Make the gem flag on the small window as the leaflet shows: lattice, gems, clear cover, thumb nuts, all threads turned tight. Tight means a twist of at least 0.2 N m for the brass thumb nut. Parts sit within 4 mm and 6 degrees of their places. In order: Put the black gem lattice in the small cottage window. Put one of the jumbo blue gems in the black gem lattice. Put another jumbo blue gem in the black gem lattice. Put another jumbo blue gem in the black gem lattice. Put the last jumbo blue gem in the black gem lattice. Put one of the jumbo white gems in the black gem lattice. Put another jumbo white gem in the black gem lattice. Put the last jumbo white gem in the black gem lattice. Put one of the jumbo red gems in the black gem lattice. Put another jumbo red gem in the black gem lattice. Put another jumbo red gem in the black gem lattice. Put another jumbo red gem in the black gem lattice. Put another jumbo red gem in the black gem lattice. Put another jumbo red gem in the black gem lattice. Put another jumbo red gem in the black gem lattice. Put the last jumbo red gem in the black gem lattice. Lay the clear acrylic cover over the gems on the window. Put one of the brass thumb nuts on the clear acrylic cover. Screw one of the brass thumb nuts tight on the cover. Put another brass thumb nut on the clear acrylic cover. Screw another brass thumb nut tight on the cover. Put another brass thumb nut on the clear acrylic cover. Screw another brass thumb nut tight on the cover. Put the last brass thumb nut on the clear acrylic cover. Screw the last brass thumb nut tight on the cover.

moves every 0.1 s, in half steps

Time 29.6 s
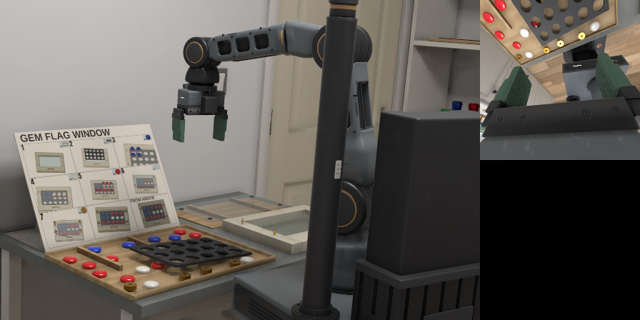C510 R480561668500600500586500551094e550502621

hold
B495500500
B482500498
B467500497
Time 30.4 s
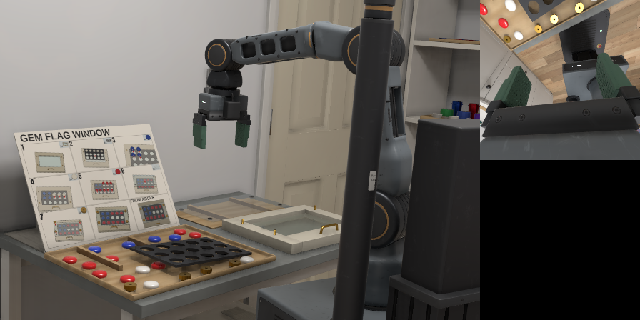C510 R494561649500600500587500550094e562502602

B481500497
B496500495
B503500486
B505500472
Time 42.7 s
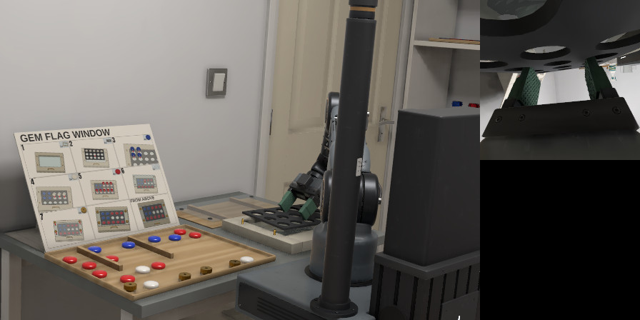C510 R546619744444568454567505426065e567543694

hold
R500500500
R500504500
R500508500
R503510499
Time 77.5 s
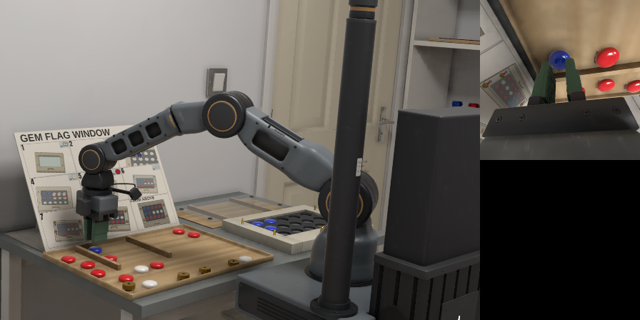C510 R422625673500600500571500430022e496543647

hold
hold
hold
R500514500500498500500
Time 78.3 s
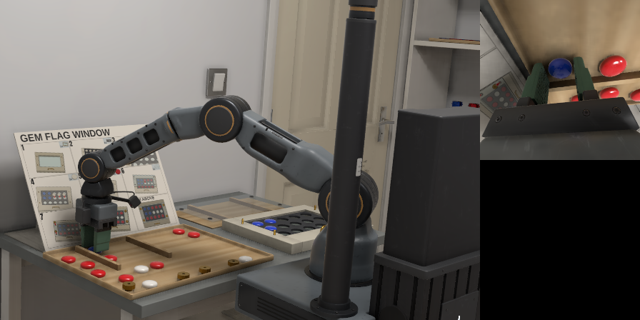C510 R422631673500600500572500430037e495545648

R500506500
hold
R500498500500500500489
hold
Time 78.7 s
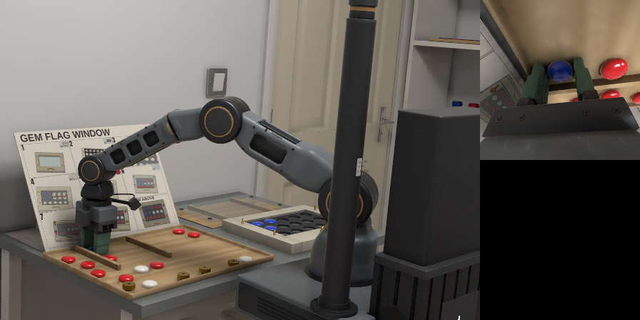C510 R422632673500600500572500430037e495546648

hold
hold
hold
hold
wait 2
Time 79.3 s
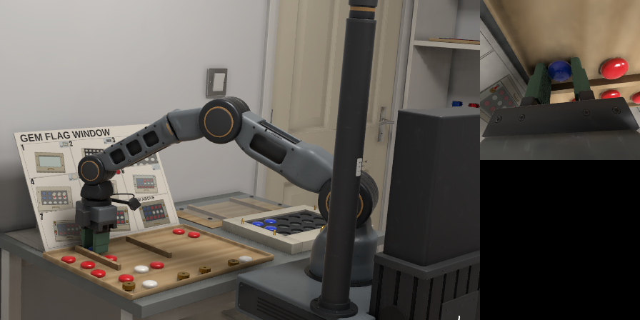C510 R422632673500600500572500430031e495546648

R500484500
R502466501
R507444504
R518434509
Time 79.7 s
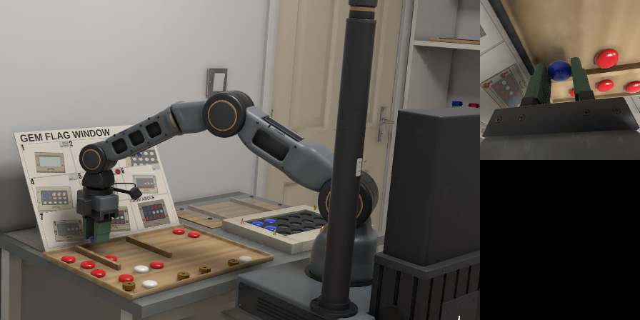C510 R423623674500600500572500430031e496542647

R546442525
R575464543
R598482555
R606494561501500498500
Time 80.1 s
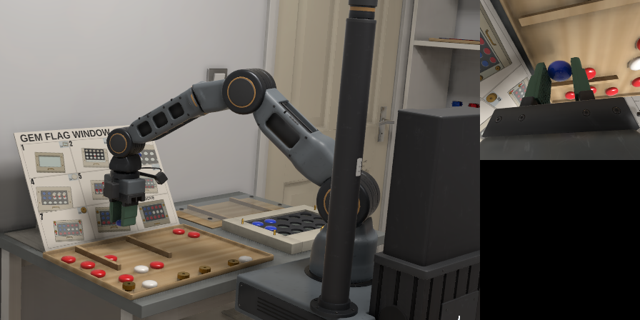C510 R440616683499600500572500430031e507529650

R611500561
R609500560
R608500562
R609500563
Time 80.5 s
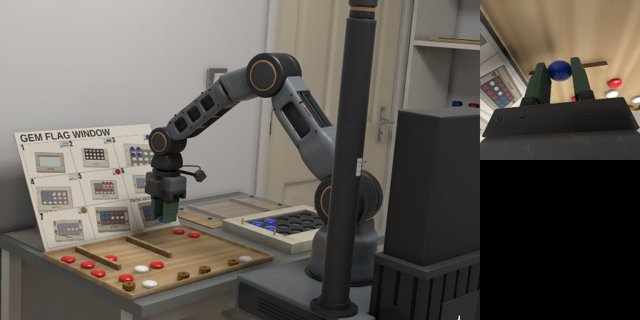C510 R464616696500600500572500430031e519520654

R609500563
R609498560
R608500562
R609500563
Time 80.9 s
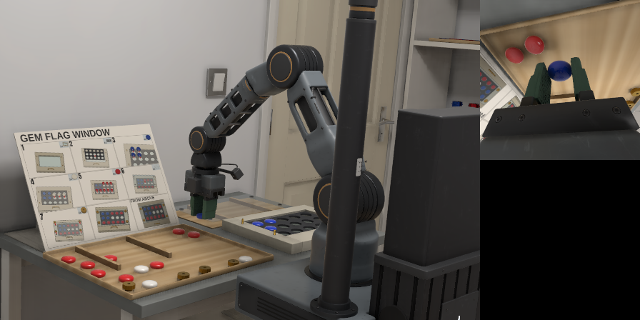C510 R488616709500600500572500430031e531515657

R608500562
R609500563
R609500563
R609500563
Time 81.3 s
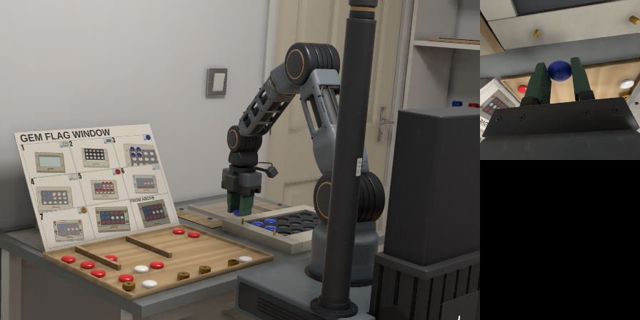C510 R511616722500600500572500430031e541514662

R609500563
R605502562
R595510556
R581516549
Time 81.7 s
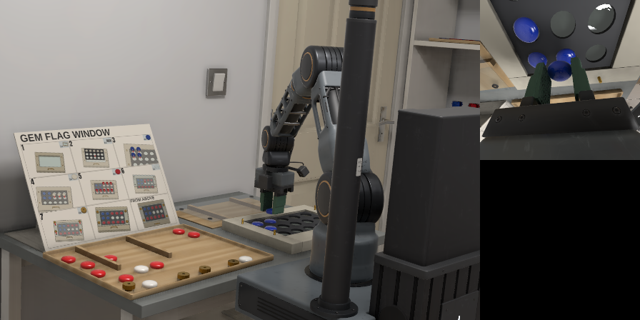C510 R533617734500600500572500430031e549515668

R558520536
R535520523
R515514510
hold
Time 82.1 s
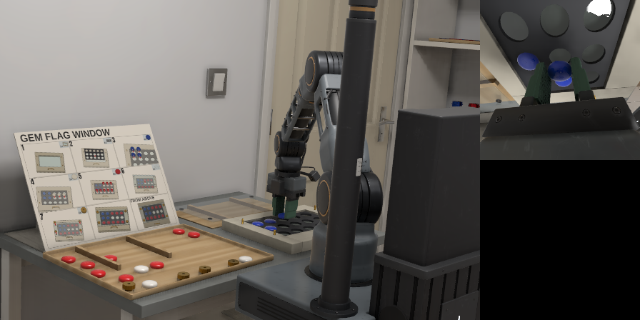C510 R540621738500600500572500430031e552518672

hold
hold
R500514500
R502528501499500502500
R502532501
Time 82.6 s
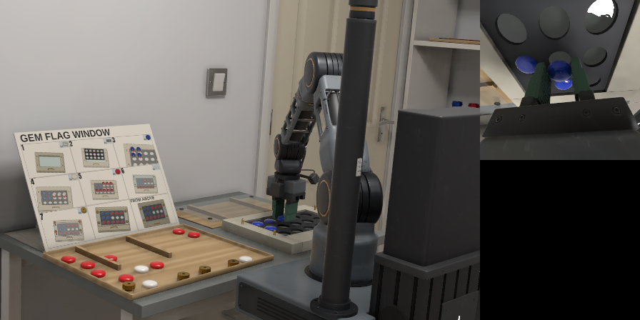C510 R540624737500600500572500430031e552519674

R500524500500500500510
R498514499500500500505
hold
hold
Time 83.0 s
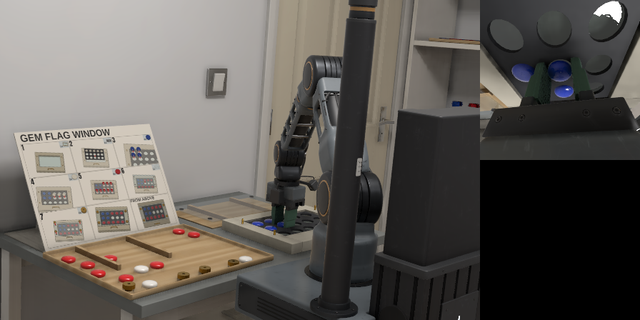C510 R540627738500600500572500430031e551521676

hold
hold
hold
hold
R501484498
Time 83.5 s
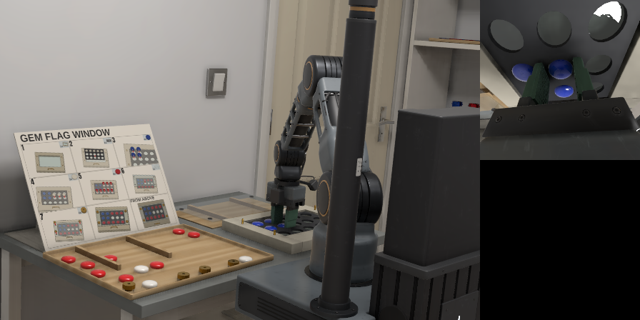C510 R540627738500600500572500430036e551521676

R499468494500498500500
R491454477500484500500
R481450456500470500507
R470464432500456500500
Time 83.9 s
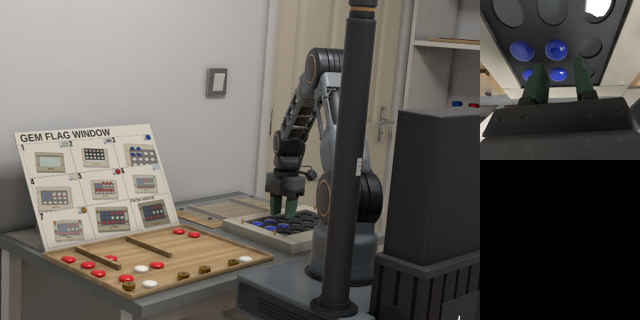C510 R538618733500600500579500439036e552515668

R463486415500444500500
R460498409500438500500
R461500407500438500500
R461500407498438499500
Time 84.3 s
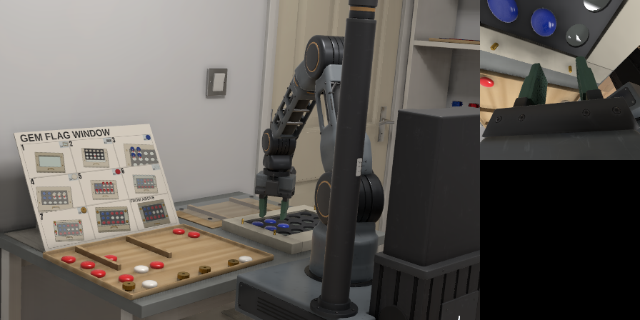C510 R529616714500600501597500478043e550509656

R461500407498438499500
R463500408499438502500
R462502410499438502500
R460506409498442499500
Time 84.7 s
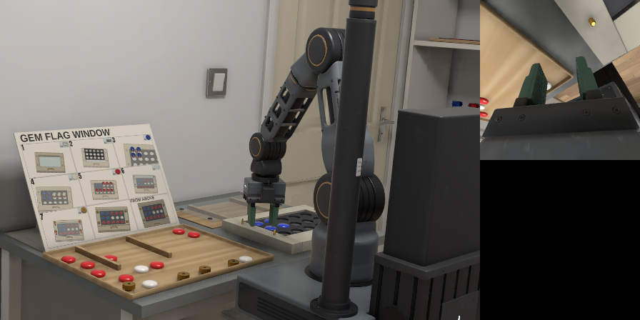C510 R521617695500600501597500524043e550505644

R460514409498446499500
R464526416499460502500
R470536432499476502500
R479536452
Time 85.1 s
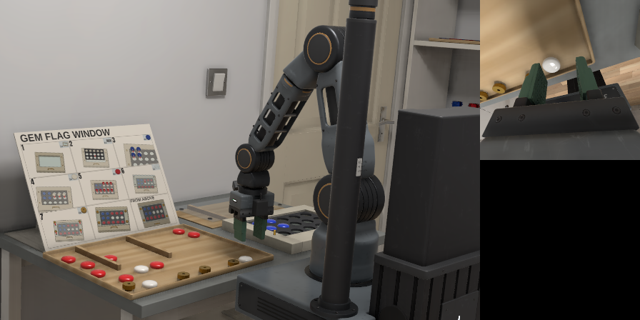C510 R513621677500600501586500552043e548504640

R487530470
R493516486499500502500
hold
hold
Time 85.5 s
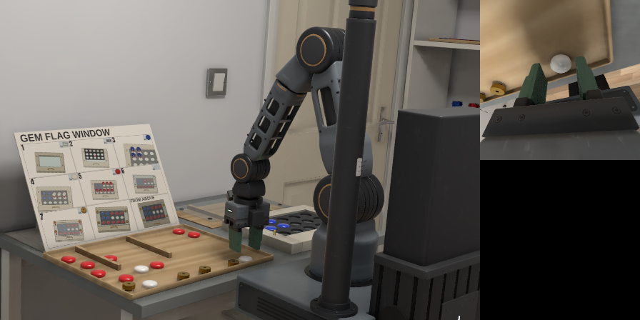C510 R511625673500600500585500553043e545505641

R500500500
R500502500
R501514498
R502526497
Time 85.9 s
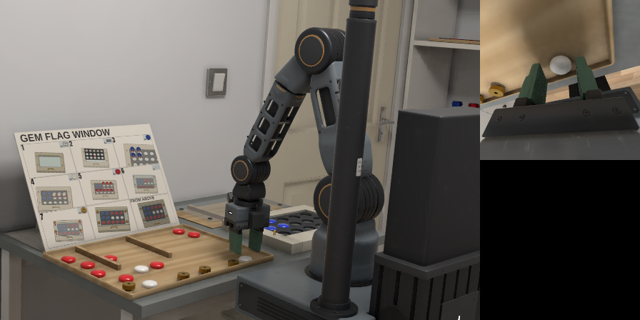C510 R511627673500600500585500553043e544505641

R501530496
R501526496
R501514498
hold
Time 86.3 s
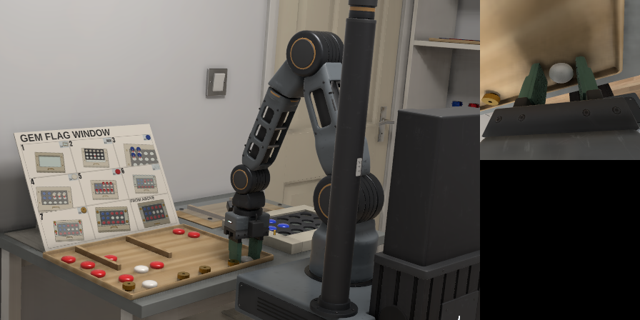C510 R511632672500600500585500553043e540507645

hold
R500500500498500499483
hold
hold
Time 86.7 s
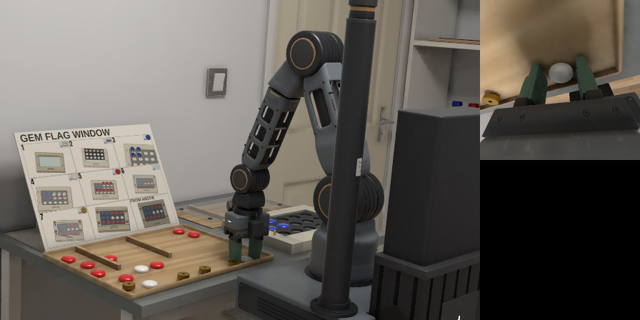C510 R511632672500600499585500553042e540507645

hold
hold
hold
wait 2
R500484500
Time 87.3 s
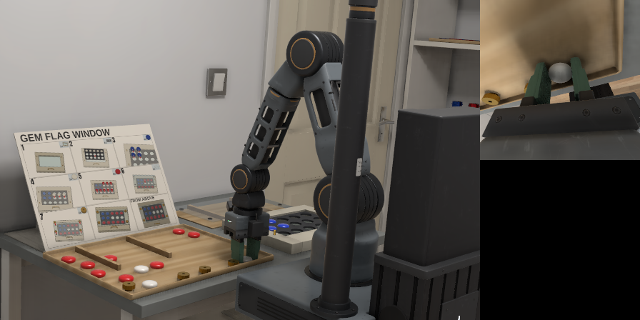C510 R511632672500600499585500553031e540507645

R501466503
R504442508
R508432520
R523444552
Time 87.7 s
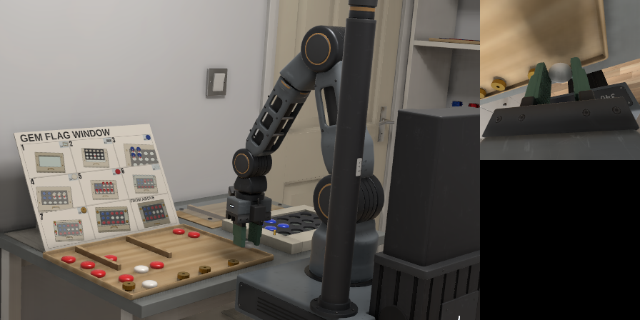C510 R512621674500600500585500553031e549504638

R540468584
R549486607501500498500
R553496615
R557500617
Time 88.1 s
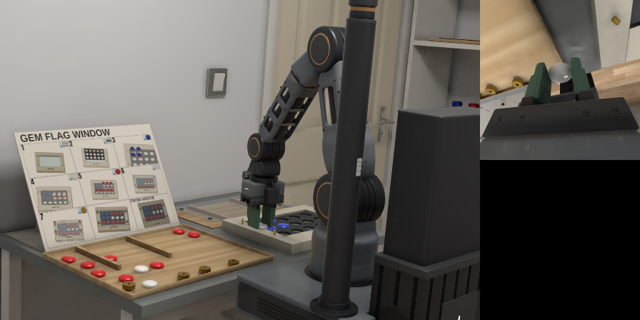C510 R522616695500600500585500553031e551505644

R557502620
R557502620
R556502619
R557502620
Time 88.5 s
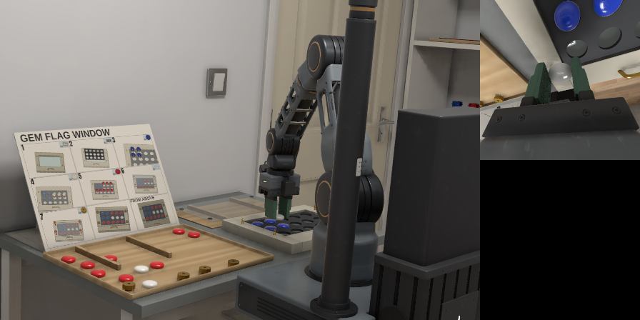C510 R535616720500600500585500553031e552510659

R556502619
R551510608
R545518592
R531524566
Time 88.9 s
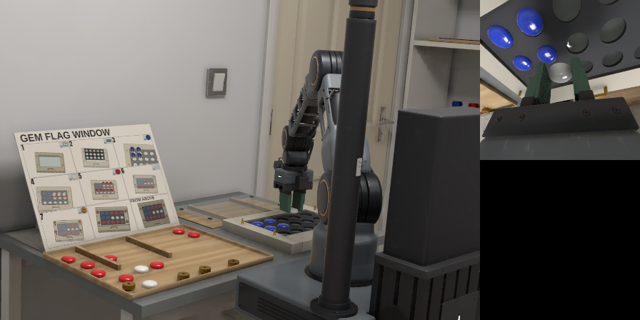C510 R546618742500600500585500553031e555519674

R518522541
R509516518
hold
hold
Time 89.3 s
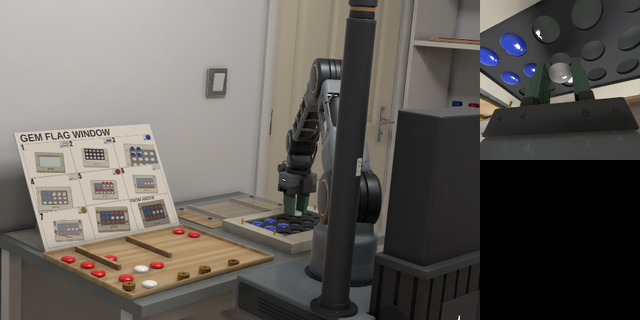C510 R548621747501600500585499553031e555522678

hold
R500514500
R501528498501498503500
R501532498
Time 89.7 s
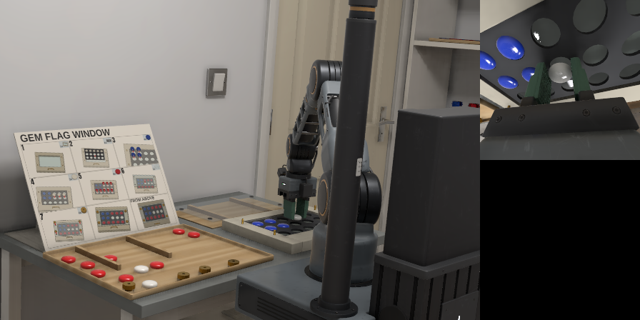C510 R549624747499600500585500553031e555523679

R501526498500500500510
R501514498500500500505
R500504500500500500500
hold
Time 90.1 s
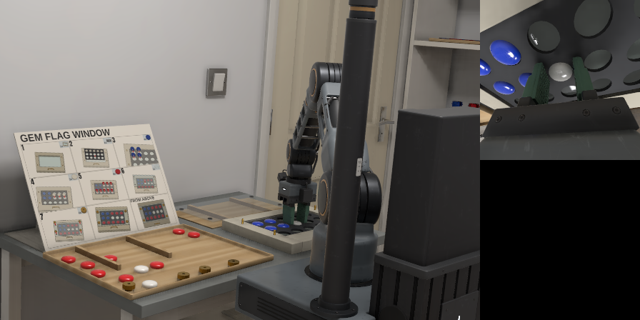C510 R549627747500600500585500553036e555525681

hold
hold
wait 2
R500486500
R496468495
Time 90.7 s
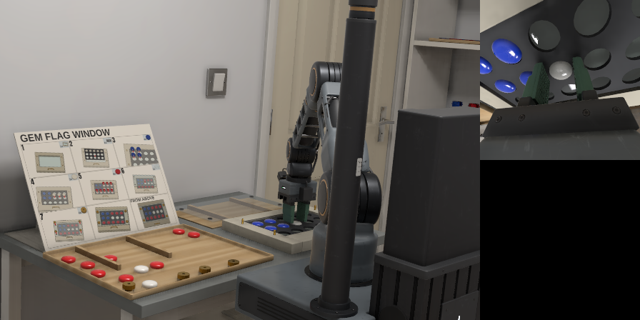C510 R549625747500600500585500553036e555524680

R485452476
R471448454
R450464426500498500500
R435488406
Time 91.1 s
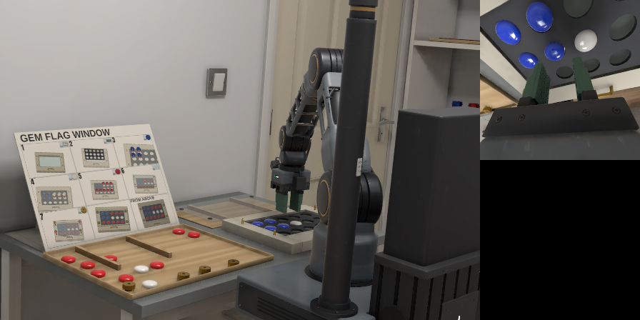C510 R540617735500600501584500554036e553516670

R430500396498498499500
R429500393500498500507
R428500392500496500500
R427500394
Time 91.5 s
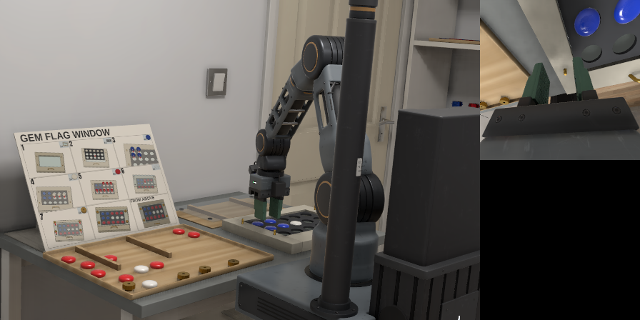C510 R525617712500600501583499556036e549509657

R427500394
R428500395499498502500
R429500393499496502500
R428500395
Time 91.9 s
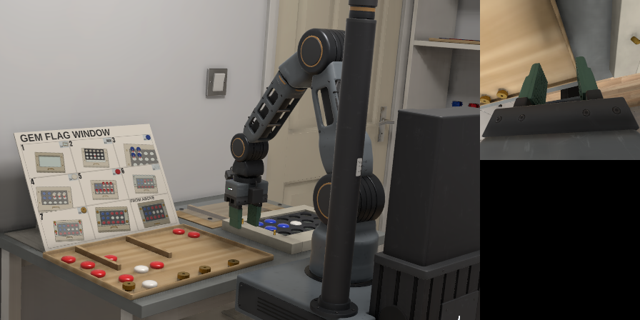C510 R509617690500600501582499557043e546506645

R428500395497498501500
R427500394497498501500
R427500394499498502500
R427502394499496502500
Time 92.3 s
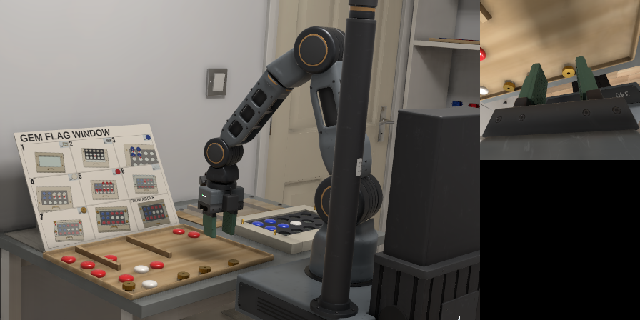C510 R493617667500600501581499558043e543505637

R428502392
R427500394498498499500
R427500394
R427502394499496502500
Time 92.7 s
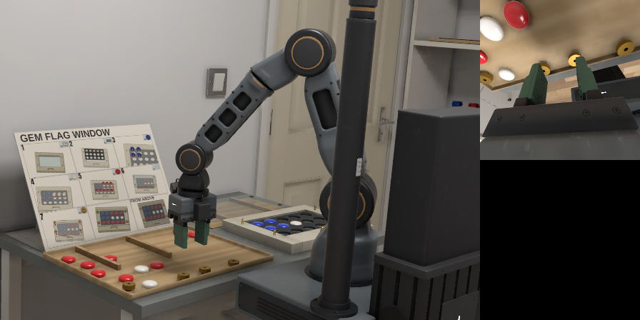C510 R478617645501600501580499560043e536506632

R429506398
R433512403
R442526418
R454538436
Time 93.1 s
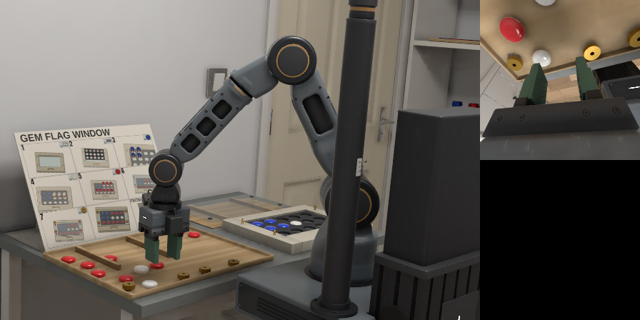C510 R464621626500600501580499561043e526510626

R468538455497498501500
R478530471
R488516485
R496506495
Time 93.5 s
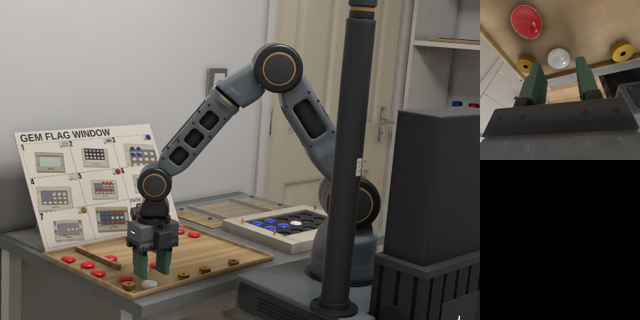C510 R460626620500600500579500561043e519514623

hold
hold
R497512501
R496524502
R496528502
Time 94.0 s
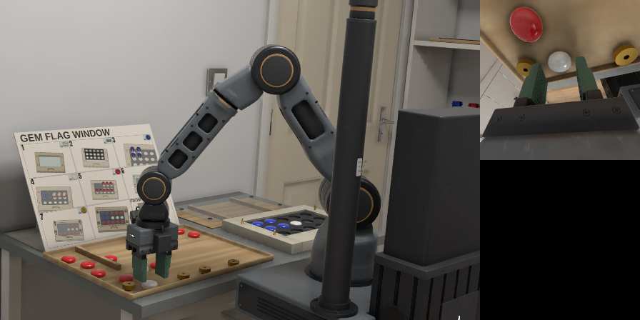C510 R460628621500600500579500561043e517516623

R499524502
R499514502
hold
hold
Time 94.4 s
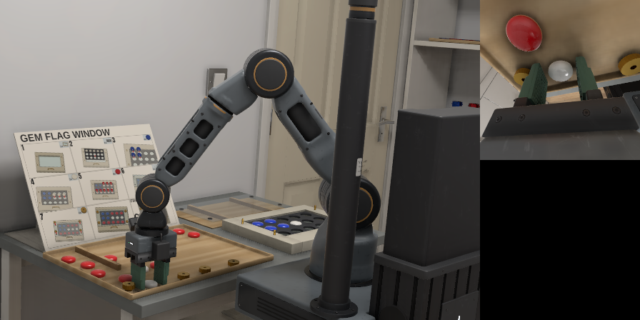C510 R460632621500600500579500561043e514517623

R502500501500500500484
hold
R500500500
hold
hold
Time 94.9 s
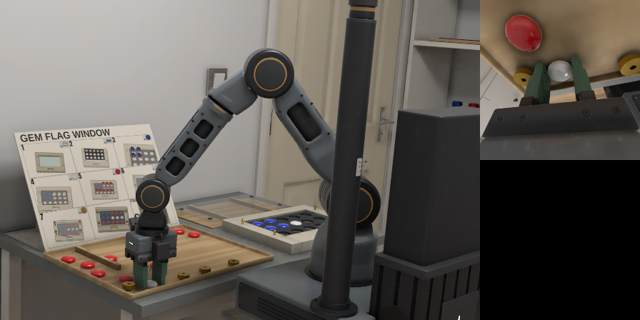C510 R460632621500600500579500561032e514517623

hold
hold
hold
R500484500
R502466501
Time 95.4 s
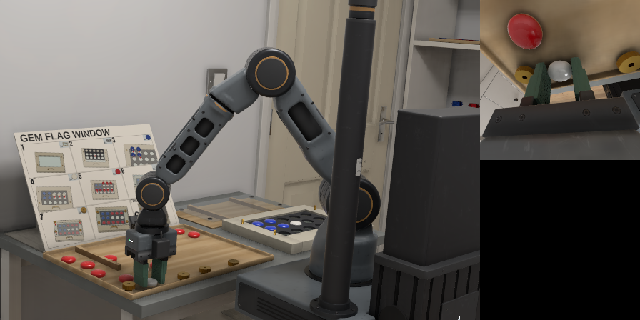C510 R460630621500600500579500561031e515517623

R506444506
R512432518
R532442545
R554464574
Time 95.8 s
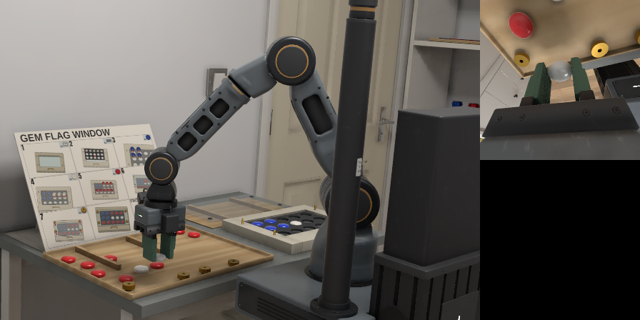C510 R465617628500600500579501561031e525510625

R568484593
R574496602
R575500605
R576500606
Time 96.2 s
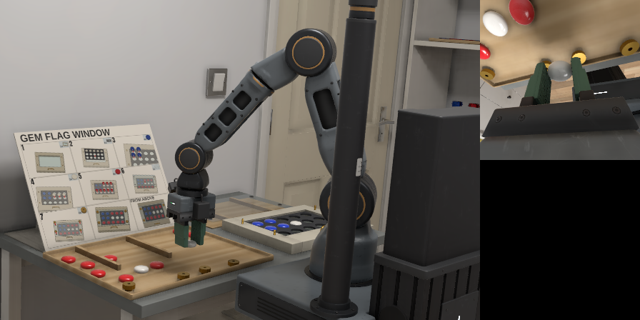C510 R481616649499600499579501561031e536506631

R577500604
R577502604
R576502606
R575500605
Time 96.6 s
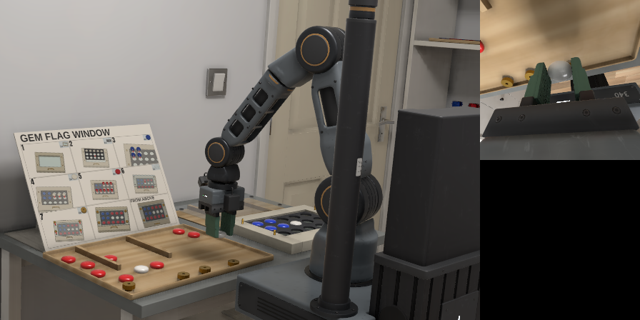C510 R497616671499600499579501561031e544504637

R575500605
R575500607
R577500609
R578500607
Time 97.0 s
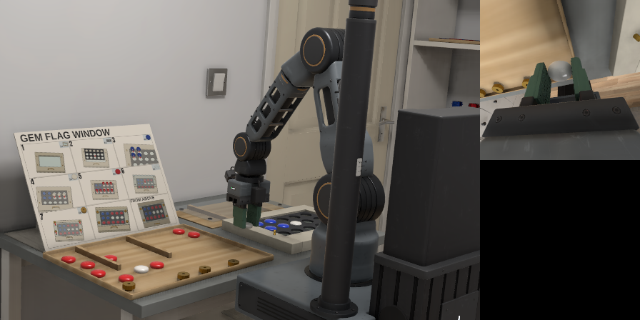C510 R514616693499600499579501561031e547505644

R576502606
R573502606
R575500607
R578500607
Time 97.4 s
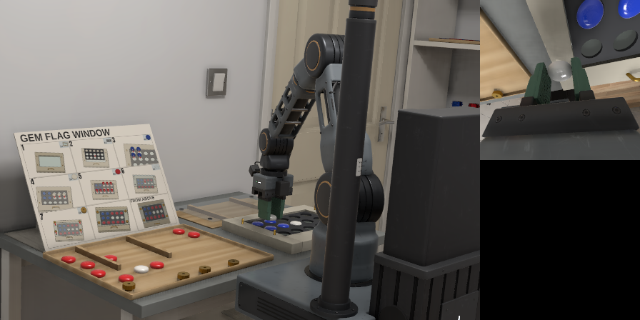C510 R530616716500600500579501561031e550508655

R576502606
R575502607
R575502607
R575502605
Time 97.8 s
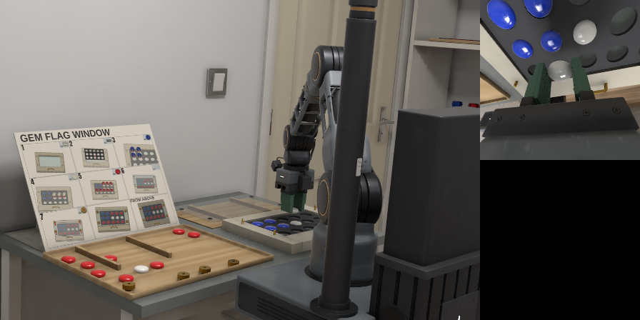C510 R547616738500600500579500561031e555515668

R568508596
R558516582
R541522558
R525524538
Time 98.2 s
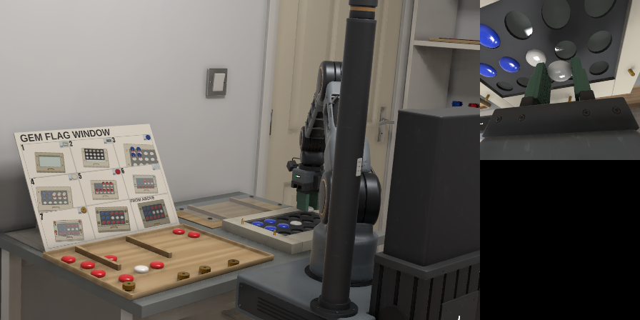C510 R558619753500600500579500561031e559524680

R512516518
hold
hold
R499500502500502500500
